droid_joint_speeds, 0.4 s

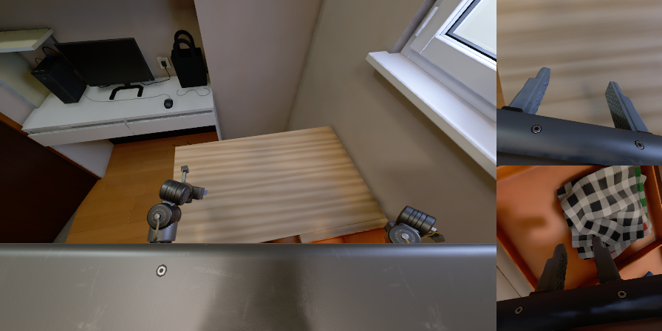R joints -22 23 19 105 36 -110 40, 180 -568 116, -32 -20 -92, -95 4 32, 32. L joints -10 0 0 118 -18 -83 8, 420 233 146, 42 -3 -91, -17 -98 -5, 70. Torso joints 943. Base. Head 0 58. Camera 119 0 844, 53 0 -85, 0 -100 0

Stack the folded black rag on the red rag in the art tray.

[-0.12, -0.26, 0.24, 0.21, 0.22, 0.19, 0.01, 0.71, 0.00, 0.00, 0.00, 0.00, 0.00, 0.00, 0.00, 0.36, 0.000, 0.000, 0.000, 0.000, 0.00, 0.00]
